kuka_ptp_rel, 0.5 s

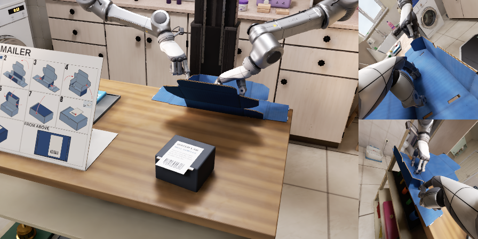R joints 37 44 -92 121 -10 -52 72, 426 -25 832, 11 10 -99, 72 68 15, 0, tips 28 88 98, 25 115 134, 5 44 69, -10 43 72. L joints 36 54 -62 106 81 -44 -50, 538 185 819, 13 -2 -99, 4 100 -2, 56, tips 13 -15 134, 26 -87 135, 7 -87 135, -11 -43 71. Torso joints 821. Base. Camera 1655 338 1410, -82 -24 -51, -29 96 1

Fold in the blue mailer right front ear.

R: PTP_REL {A1 14.87, A2 -4.74, A3 -5.34, A4 -4.02, A5 21.52, A6 6.28, A7 -12.59}
L: PTP_REL {A1 -0.03, A2 0.03, A3 0.00, A4 0.10, A5 -0.09, A6 0.02, A7 0.09}
L: GRIP(61.1)
